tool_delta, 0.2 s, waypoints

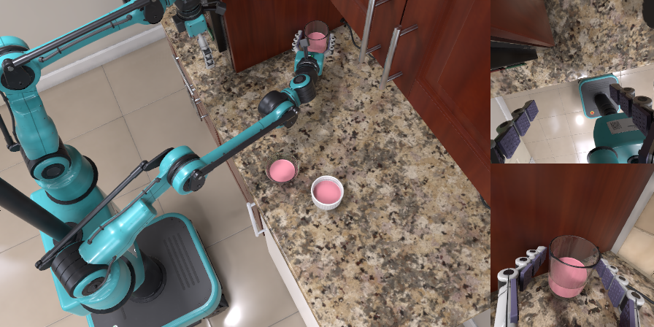R 100 1215 1012, 21 26 94, 98 0 -21, 88. L -234 1063 862, 0 100 0, 43 0 -90, 116. Camera 2202, -9 90 43, 99 10 0

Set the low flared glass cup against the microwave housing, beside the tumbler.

R510500488 L500500500500500500500
